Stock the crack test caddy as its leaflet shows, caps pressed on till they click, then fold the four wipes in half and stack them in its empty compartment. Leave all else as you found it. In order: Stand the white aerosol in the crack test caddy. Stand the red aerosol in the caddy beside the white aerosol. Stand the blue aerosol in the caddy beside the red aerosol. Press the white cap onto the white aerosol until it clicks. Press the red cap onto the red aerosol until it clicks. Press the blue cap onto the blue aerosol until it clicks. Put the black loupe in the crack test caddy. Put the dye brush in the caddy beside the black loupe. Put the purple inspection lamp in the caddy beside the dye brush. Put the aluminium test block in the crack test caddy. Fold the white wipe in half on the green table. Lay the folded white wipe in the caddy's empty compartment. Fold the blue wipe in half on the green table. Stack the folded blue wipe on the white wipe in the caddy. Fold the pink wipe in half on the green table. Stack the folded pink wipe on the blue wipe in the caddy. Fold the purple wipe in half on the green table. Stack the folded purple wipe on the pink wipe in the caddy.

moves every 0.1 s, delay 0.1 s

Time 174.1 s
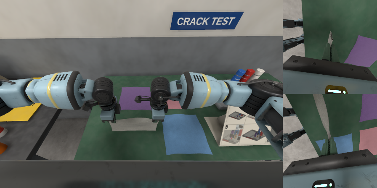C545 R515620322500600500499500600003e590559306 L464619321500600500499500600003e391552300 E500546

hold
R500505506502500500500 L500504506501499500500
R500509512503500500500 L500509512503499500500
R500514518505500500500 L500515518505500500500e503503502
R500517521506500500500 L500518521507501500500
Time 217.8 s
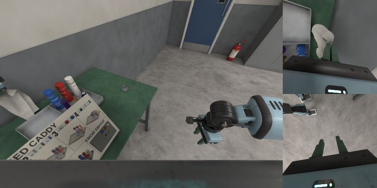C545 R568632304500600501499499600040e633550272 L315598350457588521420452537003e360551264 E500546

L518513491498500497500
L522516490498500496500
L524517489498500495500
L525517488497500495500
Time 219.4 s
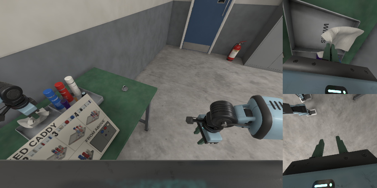C545 R568632304500600501499499600040e633550272 L354628332484598508411482541003e356556252 E500546

L517517492498501496500
L516516493498500497500
L515515494499500497500e500501502
L514515493499500498500e500500502
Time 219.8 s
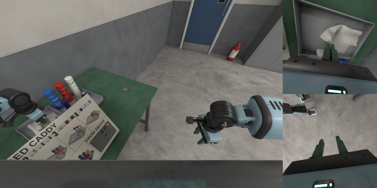C545 R568632304500600501499499600040e633550272 L362635328489599505410488542003e356557252 E500546

L514515493499500498500
L514515494499500497500
L514517493499500497500
L514516493499500498500
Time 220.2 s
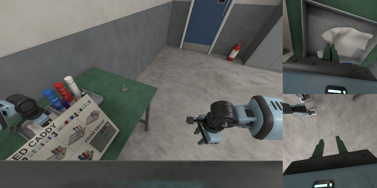C545 R568632303500600501499499600040e633550272 L368642325493600504410492542003e356558252 E500546

L514515494499500498500
L514516493499500498500
L513514494499500498500
L510511495499500498500
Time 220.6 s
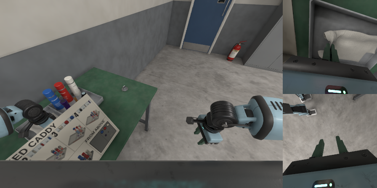C545 R568632303500600501499499600040e633550272 L374649322496600502410495543003e357560253 E500546

L505506497
hold
hold
L497493502
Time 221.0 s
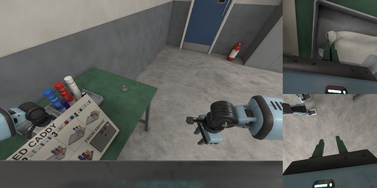C545 R568632303500600501499499600040e633550272 L376651321497600502410497543003e357562254 E500546

L492485504
L487474506501500501500
L483467507501500502500
L480462508501500503500
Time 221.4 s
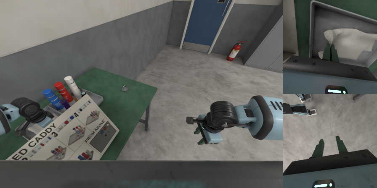C545 R568632303500600501499499600040e633550272 L372643323496600503410495543003e356559252 E500546

L479461508501500503500
L479460509501500502500
L479460509501500502500
L479460509501500503500
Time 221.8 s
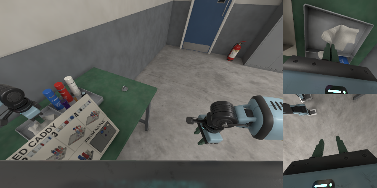C545 R568632303500600501499499600040e633550272 L363625326492600504410491543003e355554250 E500546

L479460509501500503500
L479460508501499503500
L477461506501499503500
L475462503501500503500
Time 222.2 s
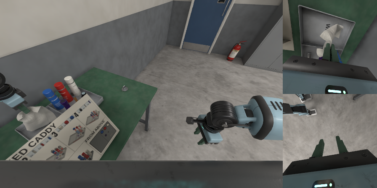C545 R568632303500600501499499600040e633550272 L355610330489599506410487542003e354551249 E500546

L473463500501500504500
L471465496502500504500
L469467493502500504500
L468470490502500505500
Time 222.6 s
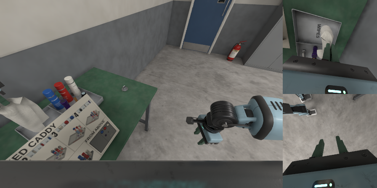C545 R568632303500600501499499600040e633550272 L341592329483598509411481542003e354548248 E500546

L467475487502500505500
L468484483502500504500
L469493480502500503500
L471500478501500503500
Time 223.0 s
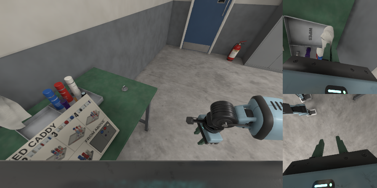C545 R568632303500600501499499600040e633550272 L327583323477597511413474541003e353545243 E500546

L472503477501500503500
L472505476501500503500
L472505476501500503500
L473507477501500503500
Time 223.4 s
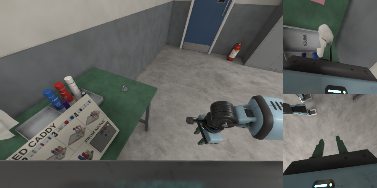C545 R568632303500600501499499600040e633550272 L315584313473595513414470541003e352543233 E500546

L474509479502500503500e500497481
L480513483e500500486
L487517489
L494521495500500501500
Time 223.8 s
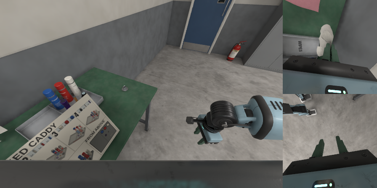C545 R568632304500600501499499600040e633550272 L305589305470594515415466540003e352542226 E500546

L497521498
L500522499
L502523498
L506523497500500499500
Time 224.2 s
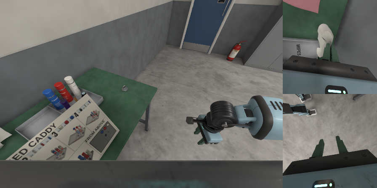C545 R568632304500600501499499600040e633550272 L304599304469594515415465540003e352542225 E500546

L510523496499500498500
L515522494499500498500
L520523491499500497500
L522522489498500496500
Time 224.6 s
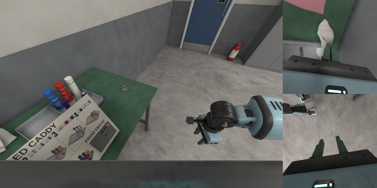C545 R568632303500600501499499600040e633550272 L309609301471595514414468540003e352541223 E500546

L522522489498500496500
L522521490498500496500
L523521489498500496500
L523521489498500496500
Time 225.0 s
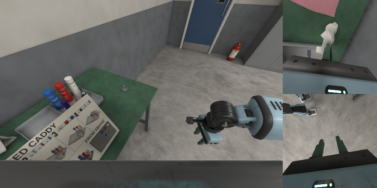C545 R568632304500600501499499600040e633550272 L319618297477597511412475541003e352540221 E500546

L522521490499501497500
L521521490499501497500
L520520490499500497500
L520520491499500497500
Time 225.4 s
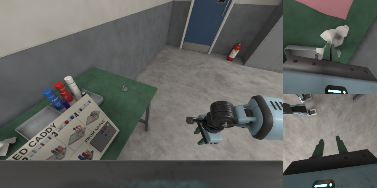C545 R568632304500600501499499600040e633550272 L327627293481598509412479542003e352540219 E500546

L519520492499500498500e500503499
L518519491499500498500e500504499
L518519492499500498500
L518519492499500498500
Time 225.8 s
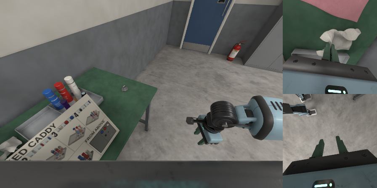C545 R568632303500600500499500600040e633550272 L337636288485599508411483542003e353540219 E500546

L519520492499500497500
L518519491499500497500
L518519491499500498500
L518519492499500498500
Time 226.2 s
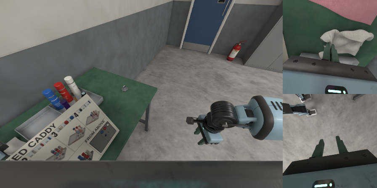C545 R568632303500600501499499600040e633550272 L345645284488599506410487542003e352541220 E500546

L517519492499500498500
L515516493
L512513494499500499500
L506507497
